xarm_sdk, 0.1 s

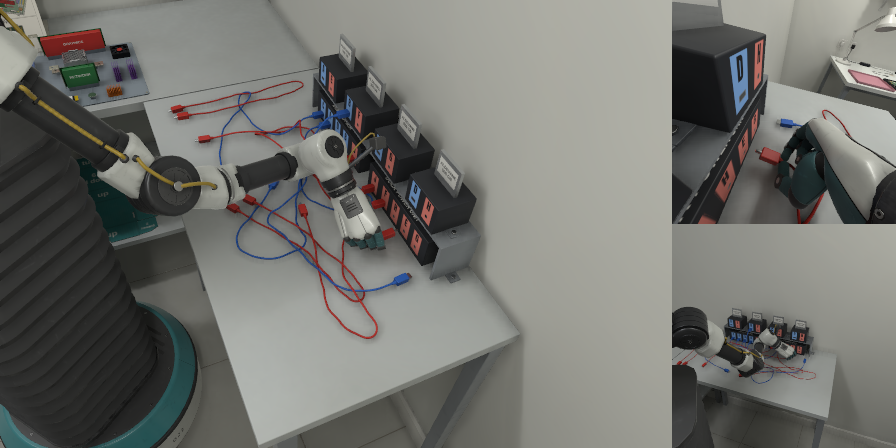R 364 -667 18, 27 -32 -91, -72 -69 4, 0, tips 17 37 106, 19 52 108, 7 45 63, -10 43 56, -22 41 51. Base. Camera -292 -871 825, 60 28 -75, 48 -88 6
arm.set_servo_cartesian([363.8, -667.1, 18.3, 177.7, -24.7, -45.0])
arm.set_gripper_position(0)
arm.move_thumb(16.9, 37.2, 106.3)
arm.move_index(19.0, 51.8, 108.1)
arm.move_middle(6.6, 44.6, 63.1)
arm.move_ring(-10.1, 43.4, 55.6)
arm.move_little(-21.9, 41.5, 50.8)
base.move(0.0, 0.0, 0.0)

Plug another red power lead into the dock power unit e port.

arm.set_servo_cartesian([370.7, -670.2, 12.1, 177.4, -25.0, -44.7])
arm.move_thumb(19.0, 47.8, 101.0)
arm.move_index(21.4, 42.1, 101.9)
arm.move_middle(6.6, 44.4, 63.2)
arm.move_ring(-10.2, 43.7, 55.4)
arm.move_little(-21.3, 41.1, 51.5)
base.move(0.1, 0.0, 0.0)
